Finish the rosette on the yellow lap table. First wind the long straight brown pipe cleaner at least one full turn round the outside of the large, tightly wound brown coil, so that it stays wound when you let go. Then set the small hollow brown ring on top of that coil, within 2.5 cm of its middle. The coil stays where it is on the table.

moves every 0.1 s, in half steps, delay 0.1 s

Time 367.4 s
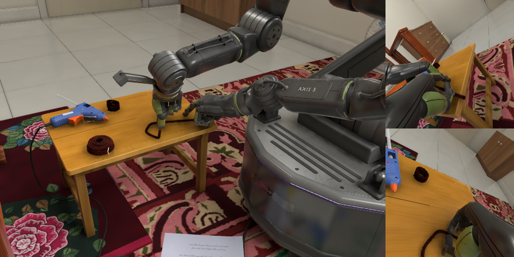C531 R484621450499600500491500600000t518534606i519551607m506543572r490540564l479540558e545563472 L512623449470594515584534459000t533422595i529389621m505460564r490463559l478463555e592559377

R501502504499476498500t501507496i502493496m500500497r500500497l501501498
R502502506500452500500i502492496m500500497l501501498 Li500501500
R501502504500426500500m500500497r500500497l501501498
R503502501500406500500t500507496m500500497r500500497l500500498e513496603
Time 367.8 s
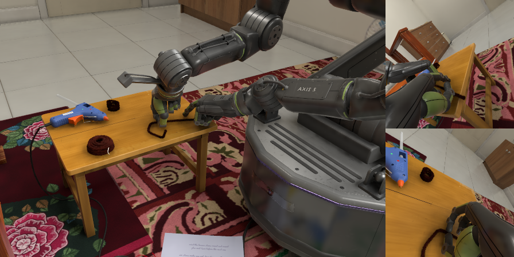C531 R484621450500600500467500594000t518534606i520551607m506543568r490540561l479540555e548564481 L512623449470594515584534459000t533422595i528390621m505460564r490463559l478463555e592559377

R504502499500398500500t501508496m500500497l500500498
R503502497500398500500m500500497r500501498l500500498 Li500501501
R504502494500398500500r500501498l500501498e482462612
R505502496500398500500m500501498
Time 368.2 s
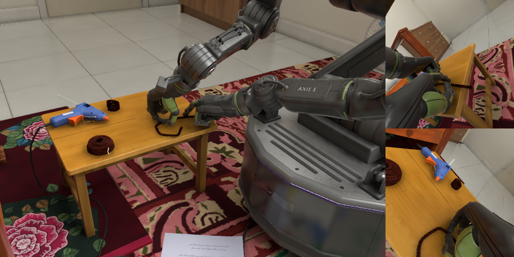C531 R484620450500600500412500547000t518534607i519551608m506543565r490540558l479541552e547559505 L512623449470594515584534459000t533422595i529390621m505460564r490463559l478463555e592559377

R506502498500396500500r500501499
R506502498500410500500m500501499e454436585
R503502501498448501500m500501499r499502499
R498502501497492499500
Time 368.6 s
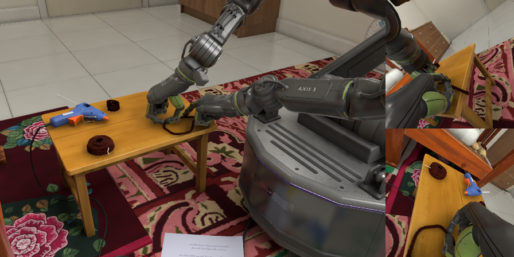C531 R485620449500600501402500481000t518534607i519551608m506544563r490541557l478542551e539548521 L512623449470594515584534459000t533422595i529390622m505460564r490463559l478463555e592559377

R498502501497534499500
R494502500498568501500
R484502502500590500500e533556414
R472502500500590500500e515548402
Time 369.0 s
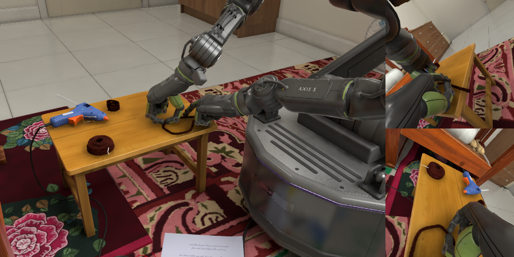C531 R485620449500600500401500512000t518534607i519551608m506545563r490542556l478542551e545557510 L512623449470594515584534459000t533422595i529390622m505460564r490463559l478463555e592559377

R462502498501562502500 Li501500500
R459502495501532502500
R462502496
R473504496500504500500
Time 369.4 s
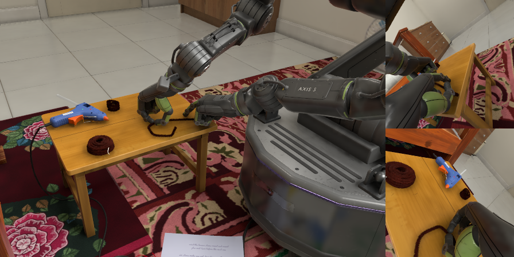C531 R477620448500600500413500548000t518534607i519551608m506545563r490542556l478542551e543560498 L512623449470594515584534459000t533422595i529390622m505460564r490463559l478463555e592559377

R484504498
Li500500499
hold
Li499500500
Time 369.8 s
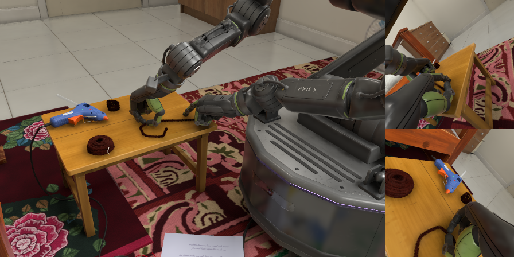C531 R474621448500600500413500549000t518534607i519551608m506545563r490542556l478542551e541560497 L512623449470594515584534459000t533422595i529390621m505460564r490463559l478463555e592559377

hold
Rt500504498i500498498m500499503r500499502l500500501
Rt500500499i499507499m500500505r500499504l501498505
Rt500496501i498512500m500499510r500499506l501498507 Li500501500
Rt500496500i498512500r500499504
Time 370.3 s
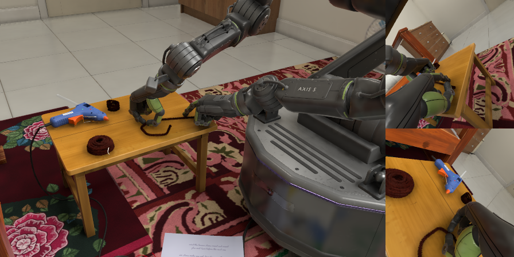C531 R474621448500600500413500549001t517534606i519557607m506544568r490541560l479540556e541560497 L512623449470594515584534459000t533422595i529390621m505460564r490463559l478463555e592559377

Rr500500502l500499504
Rt500497500i499505500m500500502r500500502l500500502
Rm500500502 Li500501501
R503500501500504500500i500502501r500499503
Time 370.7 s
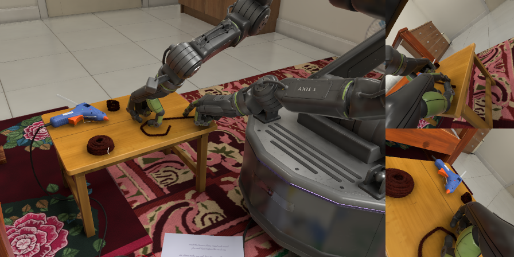C531 R474621448500600500413500549009t517530606i518565607m506544574r490541564l479539559e541560497 L512623449470594515584534459000t533422595i529390621m505460564r490463559l478463555e592559377

R505492502500512500500t500502500i500498500m499500500
R509486501500530500500t501506498i501494498m500500497r500500499l500500498
R518486502500562500500t501510496i502490496r500500497l501500497
R527492504500588500500t500499500i500500501m500500501r500500501l500500501e511514418
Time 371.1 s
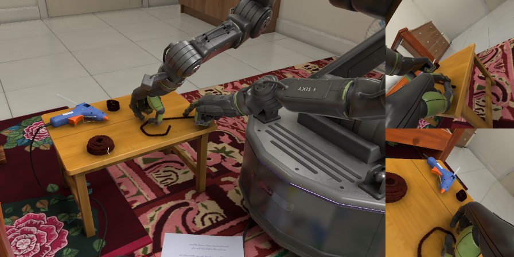C531 R476618448500600500428500569002t518535604i518560606m506543572r490540564l479539558e543562490 L512623449470594515584534459000t533422595i529390622m505460564r490463559l478463555e592559377

R533500506500598500500i499503502r500500502l500500502e506508412
R530506505500592500500r500500502l500500502e502502418
R522512502500564500500r500500501 Li501500500
R512516502500536500500t500499501
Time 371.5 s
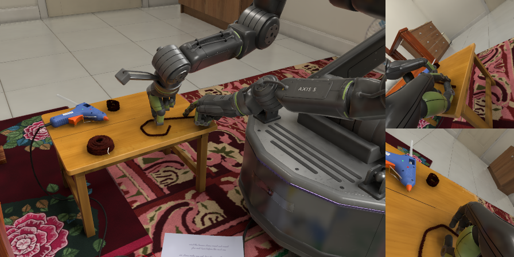C531 R482619449500600500481500598007t518531606i518563608m506543574r490540566l478539560e544563474 L512623449470594515584534459000t533422595i529390622m505460564r490463559l478463555e592559377

R503516503
R503514501
R502512499
Ri499502503 Li500501500
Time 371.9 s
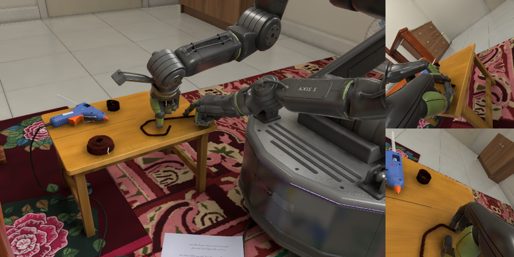C531 R483620450499600501488499599007t518531607i518562605m506543574r490540566l478539560e544563472 L512623449470594515584534459000t533422595i529390621m505460564r490463559l478463555e592559377

Ri499502504
hold
R502508499i499503505 Li499500500
R502502499
R502498499
R503498501i499503504
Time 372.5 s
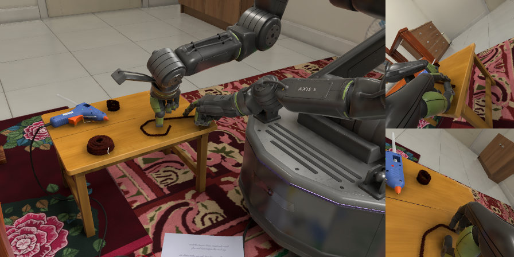C531 R483619449499600500488500599007t518531607i518562608m506543574r490540566l478539560e544563472 L512623449470594515584534459000t533422595i529390621m505460564r490463559l478463555e592559377

R501500504500496500500i499503503 Li500501500
R498502512500482500500
R497506514500472500500i499502500
R500506511499478498500
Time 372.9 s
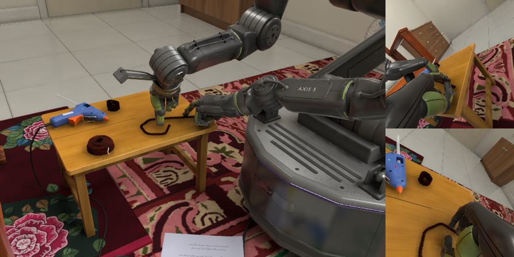C531 R482619451499600500480500598007t518531607i517563610m506543574r490540566l478539560e545563474 L512623449470594515584534459000t533422595i529390621m505460564r490463559l478463555e592559377

hold
R501504502500498500500i500502500 Li500501501
hold
hold
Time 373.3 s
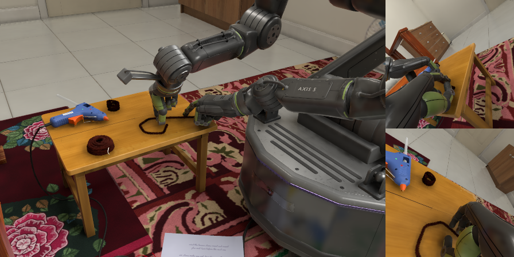C531 R483619451500600500474500597008t518531607i518564608m506543574r490540566l478539560e546564477 L512623449470594515584534459000t533422595i529391622m505460564r490463559l478463555e592559377

Ri500501500
R498500501
R498496501
R499492503500504500500i499500500
R496496512500514500500i500499500 Li500500499
R496502517498518501500i500498499
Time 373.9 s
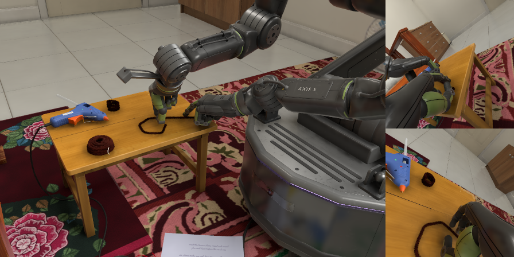C531 R482618452500600500476500597008t518531607i517565608m506543574r490540566l478539560e545564477 L512623449470594515584534459000t533422595i529391622m505460564r490463559l478463555e592559377

R498506512500512500500
R499508503 Li500501501
Li500502501
R500502500
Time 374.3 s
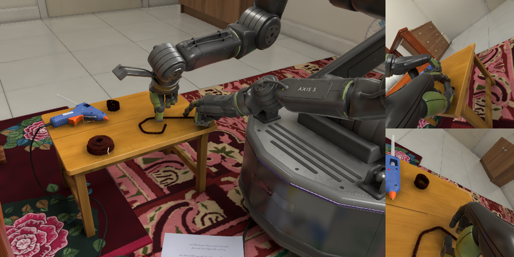C531 R482619454500600501484499599008t518531607i518563608m506543574r490540566l478539560e545563476 L512623449470594515584534459000t533422595i529390621m505460564r490463559l478463555e592559377

Li500500501
Li500500501
R501504502
R501508502498502501500
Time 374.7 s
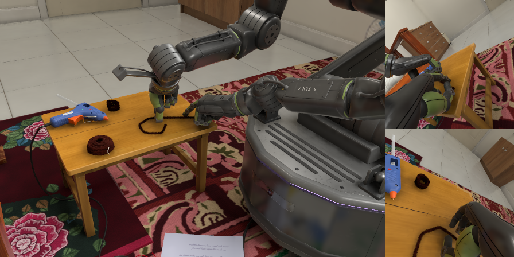C531 R482618454500600501484499599007t518531607i518563608m506543574r490540566l478539560e545563476 L512623449470594515584534459000t533422595i529390622m505460564r490463559l478463555e592559377

R501512502498504501500 Li500501500
R501512502500504500500
R500510500
R500506500 Li500500499
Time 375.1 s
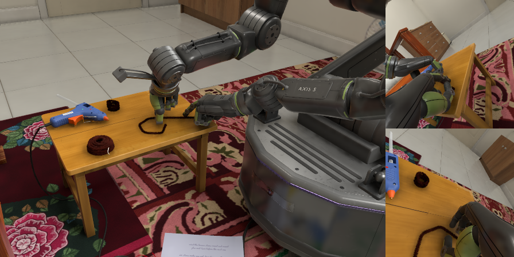C531 R482620454500600500486500599007t518531607i518563608m506543574r490540566l478539560e545563476 L512623449470594515584534459000t533422595i529390622m505460564r490463559l478463555e592559377

hold
hold
Rt500502500i500498501
Rt500504500i501495501 Li500500501
hold
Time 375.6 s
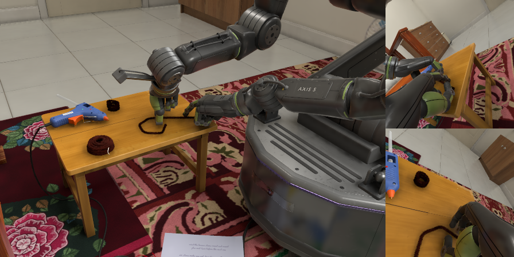C531 R482620454500600500486500599005t518533607i518561608m506543574r490540566l478539560e545563476 L512623449470594515584534459000t533422595i529390621m505460564r490463559l478463555e592559377

Rt500503500i501495500 Li500501501
Rt500502500i500495500 Li500501500
Rt500502500i500495500
Rt500497500i500495500
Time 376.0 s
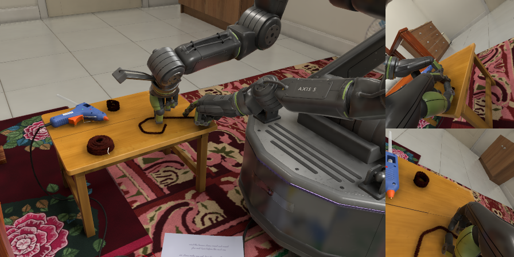C531 R482620454500600500486500599000t518536607i519555608m506543574r490540566l478539560e545563476 L512623449470594515584534459000t533422595i529390621m505460564r490463559l478463555e592559377

Ri501495500
Ri501495499
Ri501495499
Rt500501500i500499500
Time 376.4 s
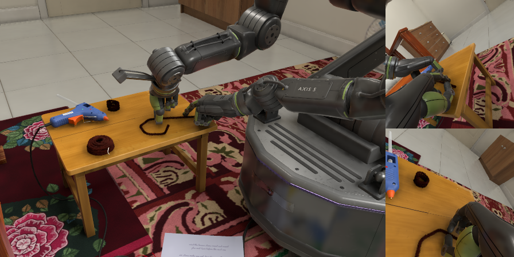C531 R482621454500600500486500599000t518532607i520551608m506543574r490540566l478539560e545563476 L512623449470594515584534459000t533422595i529390621m505460564r490463559l478463555e592559377

Rt500504498i500498498m500500499r500500499l500500499
Rt500507497i500495497m500500497r500500497l501500497
Rt500508496i501493496
Rm500500497r500500497 Li500501501
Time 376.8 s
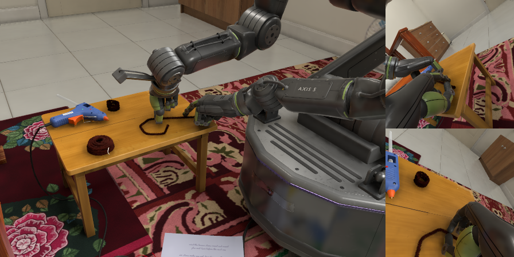C531 R482621454500600500486500599000t518534606i519551608m506544572r490540564l479539558e545563476 L512623449470594515584534459000t533422595i529390621m505460564r490463559l478463555e592559377

R501502497500486500500t501508496m500500497r500500497l501500498
R500500494500464500500m500500497l501500498
R501500491500436500500m500500497r500500497l500500498e510502563
R501500491500410500500m500500497r500500497l500500498e509496593 Li500500499
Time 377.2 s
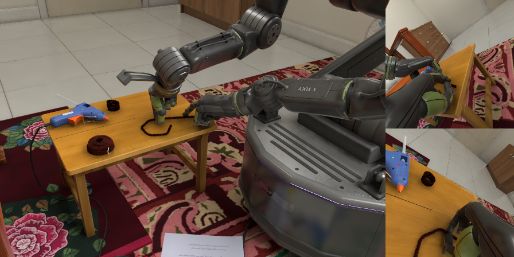C531 R482620453500600500461500592000t518534607i519551608m506544568r490540561l479539555e546564482 L512623449470594515584534459000t533422595i529390622m505460564r490463559l478463555e592559377

R502502493500394500500m500500497l500500498e506486612
R502502493500390500500i502492495m500500497r500501498l500501498 Li500501500
R504502494500390500500m500500497r500501498l500501498
R505500496500390500500m500501498e467442618
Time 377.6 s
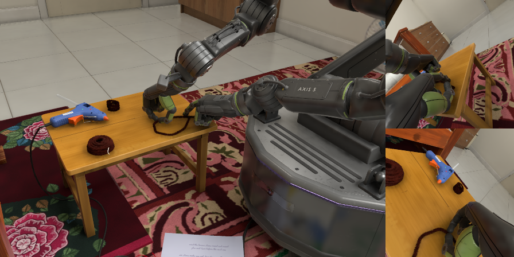C531 R482620452500600501407500537000t518534607i519551608m506544564r490540558l479540552e546559506 L512623449470594515584534459000t533422595i529390621m505460564r490463559l478463555e592559377

R506500498500390500500m500501498r500501499l500501499
R504502499500392500500l500501499
R503500501497424499500r500502499
R501500502497468499500
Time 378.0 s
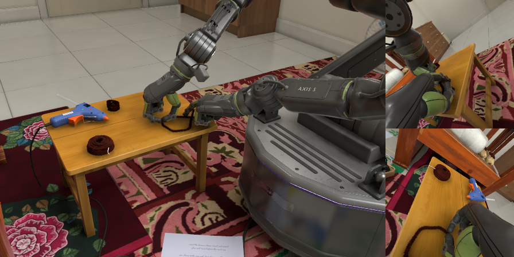C531 R483620451500600501406500467000t518534607i519551608m506545563r490542557l478541551e536545524 L512623449470594515584534459000t533422595i529390621m505460564r490463559l478463555e592559377

R497500499498514501500
R496500500498552501500e528536467
R495502498498574501500r499501500
R492502497498582501500
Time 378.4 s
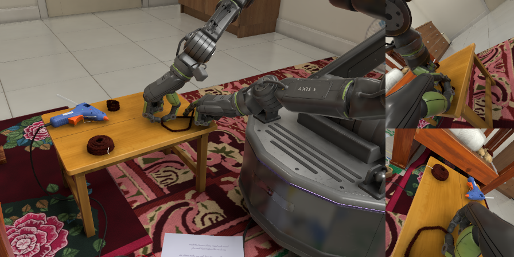C531 R482620451500600500400500495000t518534607i519551608m506545562r490543556l478541551e541551518 L512623449470594515584534459000t533422595i529390621m505460564r490463559l478463555e592559377

R484500493500566500500
R472500490503540501500
R468502489501518502500
R473504491500506500500
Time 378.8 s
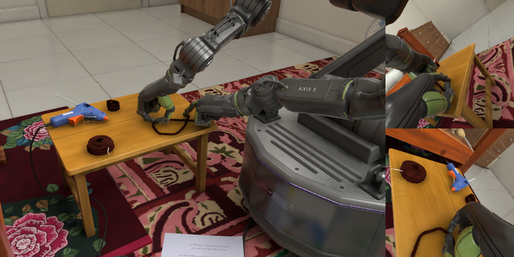C531 R478620449500600500404500528000t518534607i519551608m506545562r490543556l478541551e543558506 L512623449470594515584534459000t533422595i529390621m505460564r490463559l478463555e592559377

R481502495
Li499500501
hold
hold
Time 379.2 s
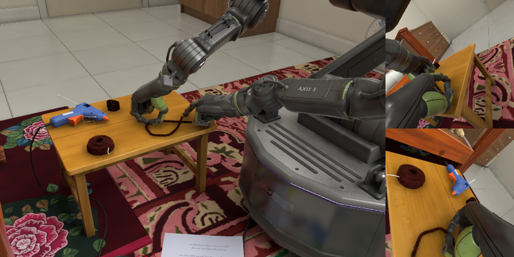C531 R475620448500600500404500529000t518534607i519551608m506545562r490543556l478541551e542558504 L512623449470594515584534459000t533422595i529390622m505460564r490463559l478463555e592559377

Ri501493496 Li500499500
Rt500505498i500499498m500500502r500499502l500499501 Li501500500
Rt500500499i499507499m500499508r501496505l501499503 Li500501500
Rt500497500i499511500m500499507r500498508l501498507
Rt500495500i499511500m500499508r500499507 Li500501500
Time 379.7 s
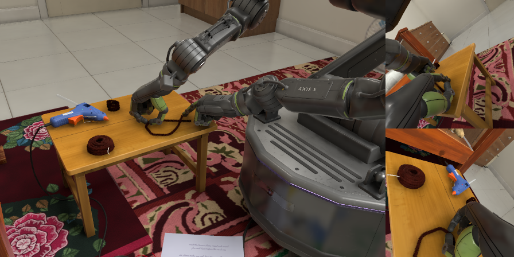C531 R475620448500600500404500528000t518535606i519555607m506544567r490540560l478540553e542558504 L512623449470594515584534459000t533422595i529389622m505460564r490463559l478463555e592559377

Rm500500505r500500504 Li501500500
Rt500499500i500502500m500499503r500500502l500500502
Rm500500502l500500502 Li500501500
R500498500500502500500i500499500r500500501 Li500501500
R503492501500508500500
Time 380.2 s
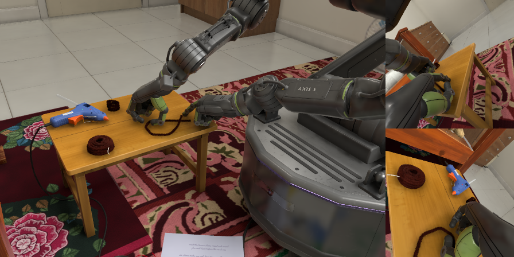C531 R475620448500600500404500529007t518531606i518563607m506543574r490540566l479539559e542558504 L512623449470594515584534459000t533422595i529389621m505460564r490463559l478463555e592559377

R509486501498522501500e504506488 Li500502500
R518488502498550501500e512516461
R523492504500576500500e520526430
R530498505500592500500e522526409 Li500502500
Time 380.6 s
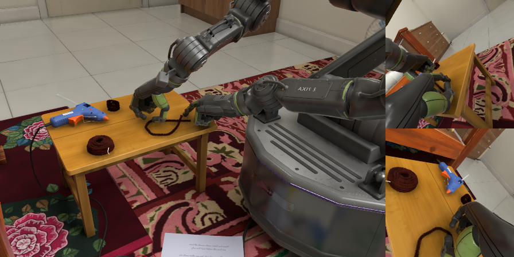C531 R478618449500600499415500552007t518531606i518563607m506543574r490540566l479539560e544561496 L512623449470594515584534459000t533422595i529390621m505460564r490463559l478463555e592559377

R533502506500598500500e517520403 Li499502501
R533504506500600500500e511510403 Li499503501
R533506506500594500500e505504414 Li499503501
R525508503502568499500 Li500502501
